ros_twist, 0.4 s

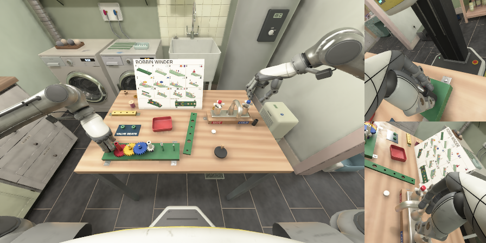R 544 -311 203, 1 0 -100, 52 86 1, 23, tips 15 31 134, 26 70 135, 6 70 135, -11 43 72. L 400 324 48, -4 1 -100, 61 79 -2, 10, tips 16 -36 135, 26 -62 136, 7 -62 135, -12 -47 60. Base. Head 0 48. Camera 133 0 514, 67 0 -75, 0 -100 0

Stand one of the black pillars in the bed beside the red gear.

right_twist: {linear: {x: 0.033, y: -0.119, z: -0.009}, angular: {x: -0.05, y: -0.13, z: 1.07}}
right_gripper: {position: 0.025}
right_thumb: {thumb_x: 0.000, thumb_y: 0.000, thumb_z: 0.000}
right_index: {index_x: 0.000, index_y: 0.000, index_z: 0.000}
right_middle: {middle_x: 0.000, middle_y: 0.000, middle_z: 0.000}
right_ring: {ring_x: 0.000, ring_y: 0.000, ring_z: 0.000}
left_twist: {linear: {x: 0.000, y: 0.000, z: 0.040}, angular: {x: 0.00, y: 0.00, z: 0.19}}
left_gripper: {position: 0.014}
left_thumb: {thumb_x: -0.001, thumb_y: 0.009, thumb_z: 0.001}
left_index: {index_x: 0.001, index_y: -0.009, index_z: 0.001}
left_middle: {middle_x: 0.000, middle_y: -0.010, middle_z: 0.000}
left_ring: {ring_x: 0.000, ring_y: 0.000, ring_z: 0.000}
cmd_vel: {linear: {x: 0.000, y: 0.000}, angular: {z: 0.000}}
head: {pan: 0.00, tilt: 0.00}
